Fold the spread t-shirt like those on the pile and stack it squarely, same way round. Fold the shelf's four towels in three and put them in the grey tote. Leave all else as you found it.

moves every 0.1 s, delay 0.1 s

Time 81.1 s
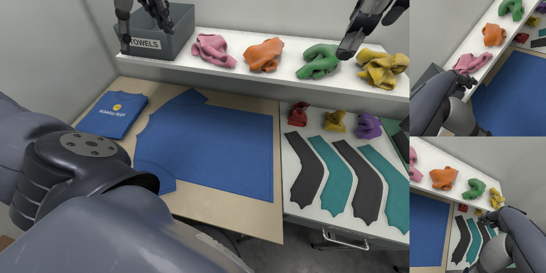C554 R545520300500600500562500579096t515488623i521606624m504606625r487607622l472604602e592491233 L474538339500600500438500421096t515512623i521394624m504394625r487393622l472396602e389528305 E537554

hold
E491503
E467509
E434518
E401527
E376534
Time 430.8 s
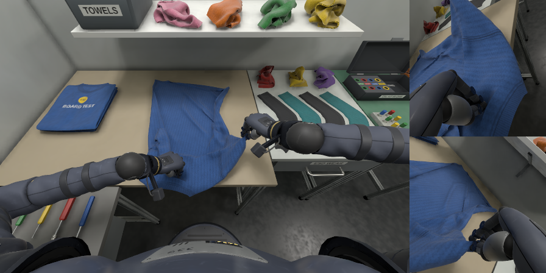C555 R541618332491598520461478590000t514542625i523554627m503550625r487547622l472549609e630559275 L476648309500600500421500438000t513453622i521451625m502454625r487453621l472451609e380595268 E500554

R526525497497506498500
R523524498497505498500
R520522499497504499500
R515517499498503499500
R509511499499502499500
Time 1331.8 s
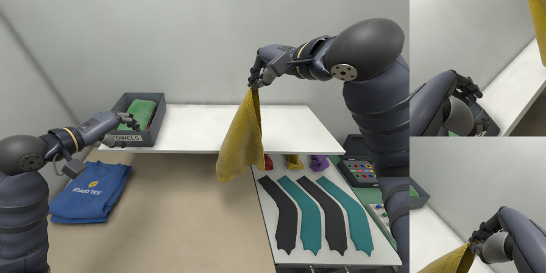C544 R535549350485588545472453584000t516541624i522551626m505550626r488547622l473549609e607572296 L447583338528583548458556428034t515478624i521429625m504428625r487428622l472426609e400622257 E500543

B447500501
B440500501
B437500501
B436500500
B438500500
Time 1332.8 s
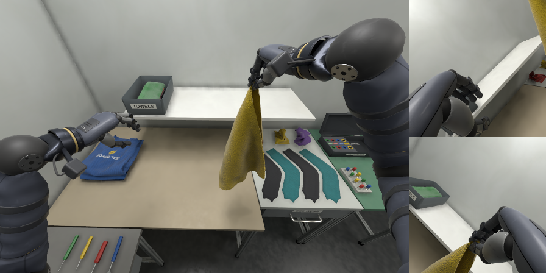C543 R535547350485587546472452583000t516541624i522551626m505550626r488547622l473549609e607573300 L447582339528582549458557429034t515478624i521429625m504428625r487428622l472426609e400622261 E500543

hold
hold
hold
hold
hold
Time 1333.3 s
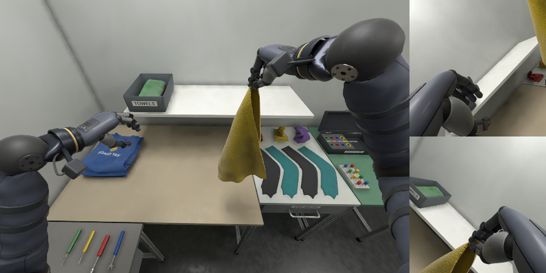C543 R535548350485588545472452583000t516541624i522551626m505550626r488547622l473549609e607573297 L447583339528583549458556429034t515478624i521429625m504428625r487428622l472426609e400622258 E500543

hold
hold
hold
hold
hold
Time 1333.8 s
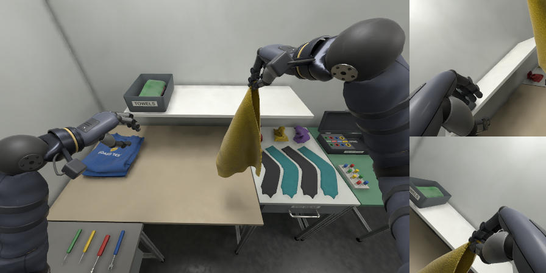C543 R535548350485588546472452583000t516541624i522551626m505550626r488547622l473549609e608573298 L447583339528583549458556429034t515478624i521429625m504428625r487428622l472426609e400622260 E500543

hold
hold
hold
hold
hold
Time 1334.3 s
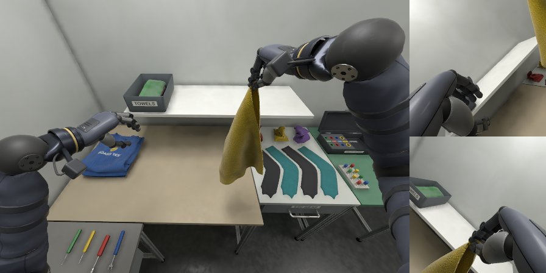C543 R535548350485588545472452583000t516541624i522551626m505550626r488547622l473549609e608573298 L447583339528583549458556429034t515478624i521429625m504428625r487428622l472426609e400622260 E500543

hold
hold
hold
hold
hold
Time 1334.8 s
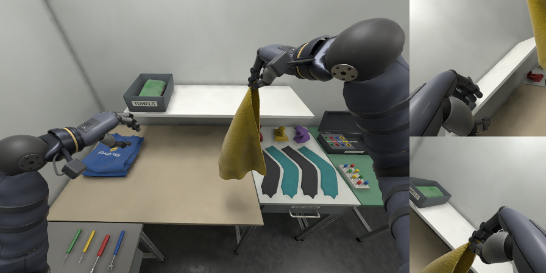C543 R535548350485588545472452583000t516541624i522551626m505550626r488547622l473549609e608573298 L447583339528583549458556429034t515478624i521429625m504428625r487428622l472426609e400622259 E500543

hold
hold
hold
hold
hold
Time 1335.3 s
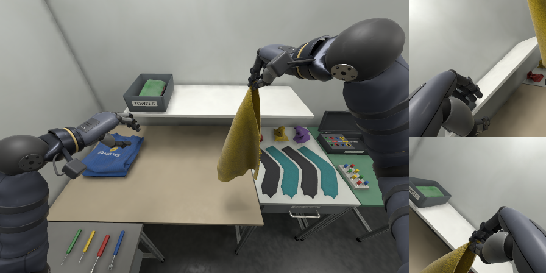C543 R535548350485588545472452583000t516541624i522551626m505550626r488547622l473549609e608573298 L447583339528583549458556429034t515478624i521429625m504428625r487428622l472426609e400622259 E500543

hold
hold
hold
hold
hold
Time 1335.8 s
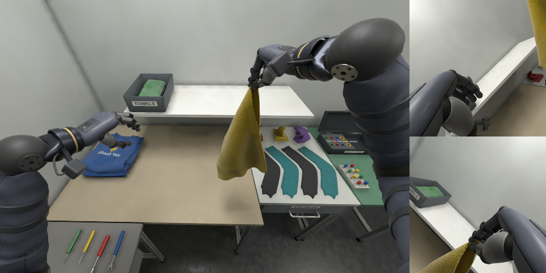C543 R535548350485588545472452583000t516541624i522551626m505550626r488547622l473549609e608573298 L447583339528583549458556429034t515478624i521429625m504428625r487428622l472426609e400622259 E500543

hold
hold
hold
hold
hold
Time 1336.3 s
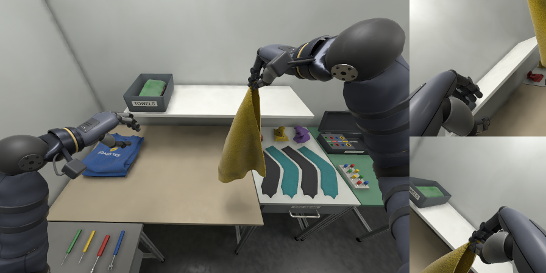C543 R535548350485588545472452583000t516541624i522551626m505550626r488547622l473549609e608573298 L447583339528583549458556429034t515478624i521429625m504428625r487428622l472426609e400622259 E500543

hold
hold
hold
hold
hold
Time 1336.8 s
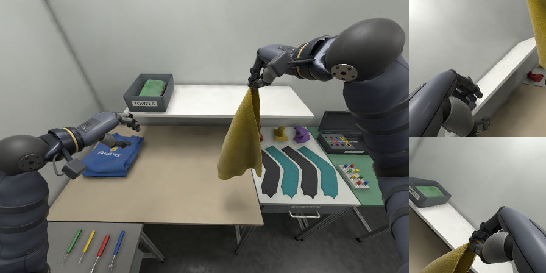C543 R535548350485588545472452583000t516541624i522551626m505550626r488547622l473549609e608573298 L447583339528583549458556429034t515478624i521429625m504428625r487428622l472426609e400622259 E500543

hold
hold
hold
hold
hold
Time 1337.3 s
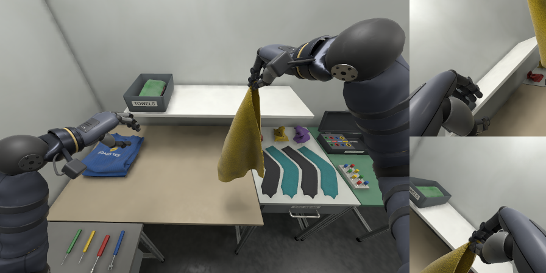C543 R535548350485588545472452583000t516541624i522551626m505550626r488547622l473549609e608573298 L447583339528583549458556429034t515478624i521429625m504428625r487428622l472426609e400622259 E500543

hold
hold
hold
hold
hold
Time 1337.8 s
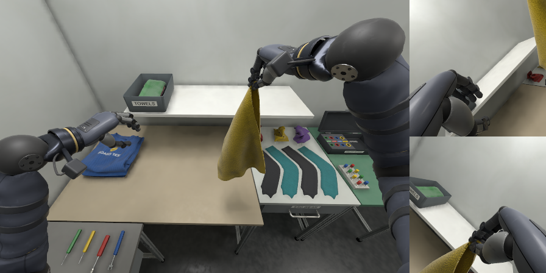C543 R535548350485588545472452583000t516541624i522551626m505550626r488547622l473549609e608573298 L447583339528583549458556429034t515478624i521429625m504428625r487428622l472426609e400622259 E500543

hold
hold
hold
hold
hold
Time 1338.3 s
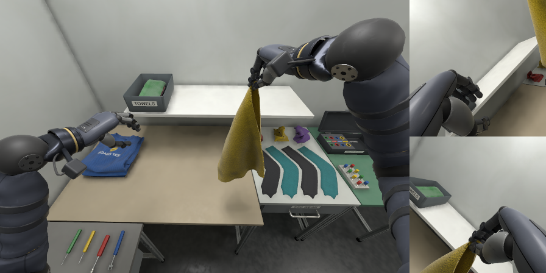C543 R535548350485588545472452583000t516541624i522551626m505550626r488547622l473549609e608573298 L447583339528583549458556429034t515478624i521429625m504428625r487428622l472426609e400622259 E500543

hold
hold
hold
hold
hold
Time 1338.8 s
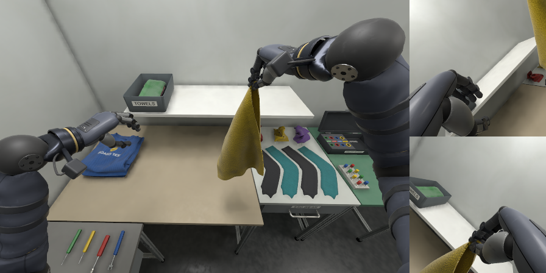C543 R535548350485588545472452583000t516541624i522551626m505550626r488547622l473549609e608573298 L447583339528583549458556429034t515478624i521429625m504428625r487428622l472426609e400622259 E500543

hold
hold
hold
hold
hold
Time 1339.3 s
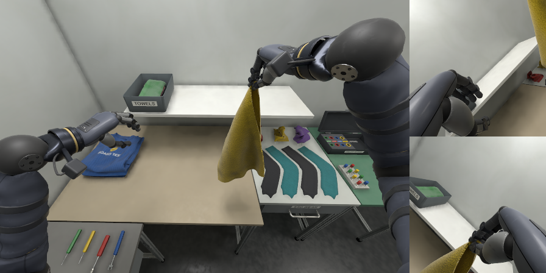C543 R535548350485588545472452583000t516541624i522551626m505550626r488547622l473549609e608573298 L447583339528583549458556429034t515478624i521429625m504428625r487428622l472426609e400622259 E500543

hold
hold
hold
hold
hold
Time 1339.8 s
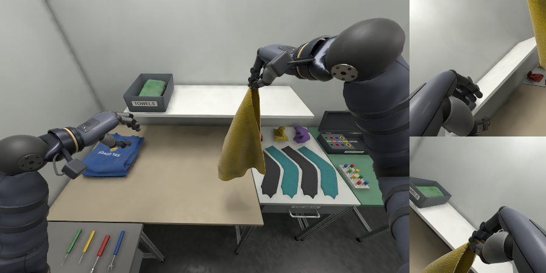C543 R535548350485588545472452583000t516541624i522551626m505550626r488547622l473549609e608573298 L447583339528583549458556429034t515478624i521429625m504428625r487428622l472426609e400622259 E500543

hold
hold
hold
hold
hold
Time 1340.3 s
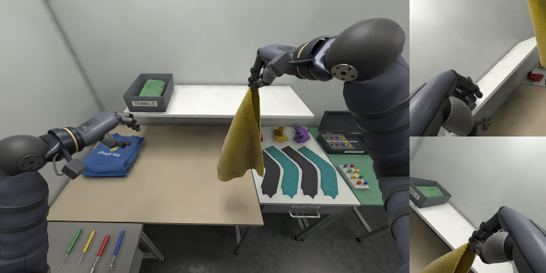C543 R535548350485588545472452583000t516541624i522551626m505550626r488547622l473549609e608573298 L447583339528583549458556429034t515478624i521429625m504428625r487428622l472426609e400622259 E500543

hold
R500502500500502501500 L500501500499500499500t500497500i500503500m500503500r500503500l500503500
R500505501500503503500 L501503499499499497500t500492499i500504499m500502499
R501510502500505506500 L502507499498499494500t500498500i500503500m500503500
R502513503500508508500 L503509499496499492500t500492498i500504499m500503499
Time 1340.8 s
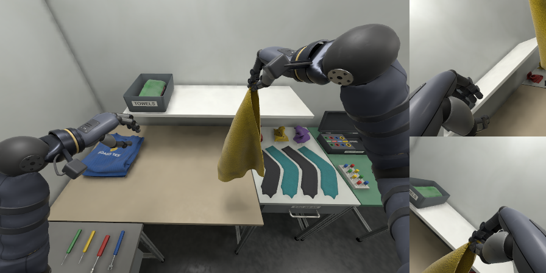C543 R535550350483587546476451584000t516541624i522551626m505550626r488547622l473549609e608574298 L447584338530582548461557428028t515474624i521432625m504430625r487431622l472429609e401622259 E500543

R501515504500510509500 L504511499495499490500t501483495i500509498m500505499
R501517504499511510500 L504512499495498489500t500498500i500501500m500501500
R501518504499511511500 L504514499495498489500t499507502i500497501m500499501
R500517504500511511500 L505514499495498489500
R500517503500512511500 L506514499495498489500i500497501
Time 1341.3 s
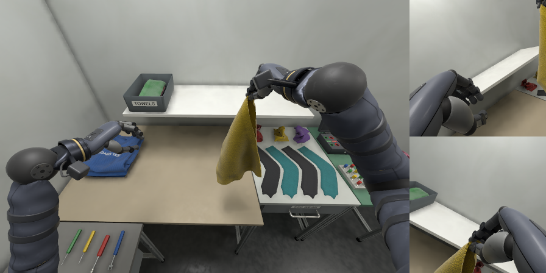C543 R536558353476584549502450586000t516541624i522550626m505550626r488547622l473549609e607582295 L450590338545579542474556422022t515471623i521434625m504433625r487431622l472429609e407628253 E500543

R501516503500512511500 L507514498495498489500
R501516503500511511500 L507515498495498489500
R500516502500511510500 L507515498495498489500
R500516502499511510500 L507515499495498489500
R500515501499512511500 L508516499494499489500e520508488
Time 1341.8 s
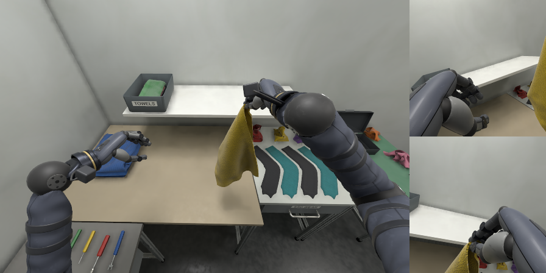C543 R535567355471578555530453583000t516542624i522550626m505550626r488547622l473549609e603592293 L454598337559572536488552415028t514475624i521432626m504432625r487431622l472429609e415633245 E500543

R501514501500512511500 L508516498495499489500
R500514501500511510500 L508516498495498490500
R500513500500511510500 L509517498495498490500
R500513499500512511500 L509517498495498489500e510503483
R500513499499512511500 L509517498495498489500e501501481
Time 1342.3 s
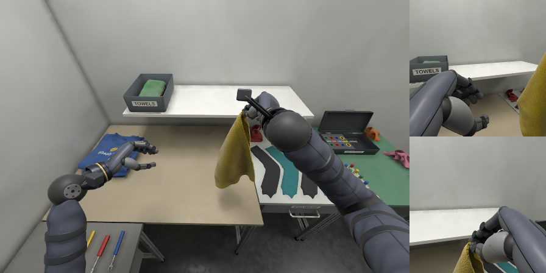C543 R536574355468572561556462574000t516542624i522550626m505550626r488547622l473549609e597601292 L459607336572562531501544410028t514475624i521432626m504432625r487431622l472429609e425637238 E500543

R499513499499511511500e489512498 L509517498495498489500e496499481
R498512499500511511500 L509518498495498489500e498498482
R498512499500511510500 L511518497495498489500e504499484
R499511499500511511500 L512518497495498489500e505500485
R499512499499512511500 L513519497495499489500e501498485
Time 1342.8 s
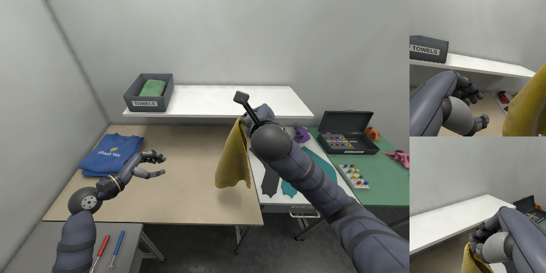C543 R535581355468566568576476560000t516542624i522550626m505550626r488547622l473549609e591608290 L465616335582549529512534407028t514475624i521432626m504432625r487431622l472429609e426637228 E500543

R498511499499512511500 L513519497495499489500e497497486
R497511499500511510500 L513519498495498489500e497497487
R497511499500511510500 L513520497494498489500e504499488
R497510499500511511500 L514520497494498489500e504499490
R497510499499511511500 L516521497495498489500e501499491
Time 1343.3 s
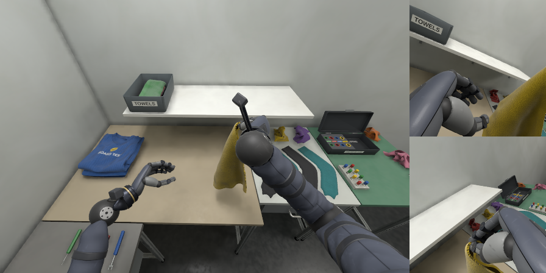C543 R534587355470560574591493542000t515542624i522550626m505550626r488547622l473549609e582614289 L473626333590534527521521404028t514475624i521432626m504432625r487431622l472429609e427636221 E500543

R498510499499511511500e476513494 L516521497495498489500e503499492
R497509499500512511500e472516490 L516521497495498489500e503499493
R496509498500512511500e469516488 L516521497495498489500e500499496
R496507498500510510500e470514488 L515520497495499490500e501500497
R497506498500509508500e473511489 L513517497496499492500e500500498
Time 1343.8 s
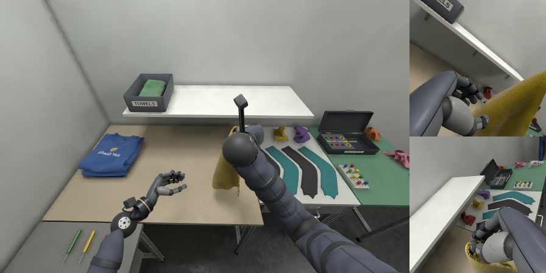C543 R532592354474554580597513522000t516542624i522550626m505550626r488547622l473549609e569621285 L481637332595517528527506404028t514475624i521432626m504432625r487431622l472429609e427635217 E500543

R499505499500507506500e479508492 L510513498497499494500e497500500
R499503499500504504500e485505494 L507509498498499496500e496500500
R499501499500502502500 L504504499e498499500
hold
L500500500500500500500
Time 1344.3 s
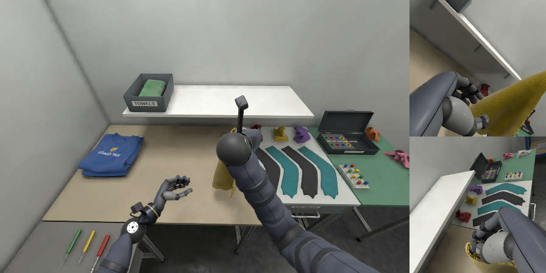C543 R532593354477552582597521513000t515542624i522550626m505550626r488547622l473549609e559625281 L485641331595510529529500404028t514475624i521432626m504432625r487431622l472429609e427635216 E500543

R501500500
hold
hold
hold
hold
hold
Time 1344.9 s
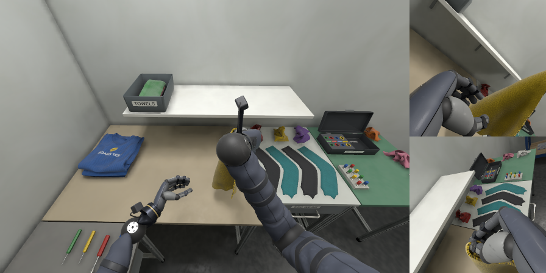C543 R532594354477552582597521513000t515542624i522550626m505550626r488547622l473549609e559625281 L485641331595510529529500404028t514475624i521432626m504432625r487431622l472429609e427635217 E500543

R500500500
hold
hold
hold
hold
